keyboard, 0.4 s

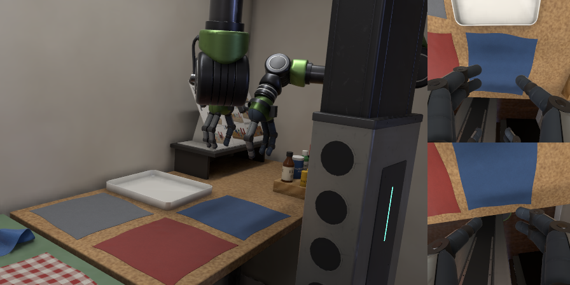R 141 215 1036, 2 100 1, 65 -2 76, 49, tips 0 -34 146, 12 33 146, -12 32 146. L 30 214 1130, -1 100 -2, 65 2 76, 50, tips 0 34 146, 12 -33 146, -12 -33 146. Base. Camera 1226, 1 19 98, 100 -6 0

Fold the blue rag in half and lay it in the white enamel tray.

R> d3 w1 L> d3 w1 B -1 -1 0.0
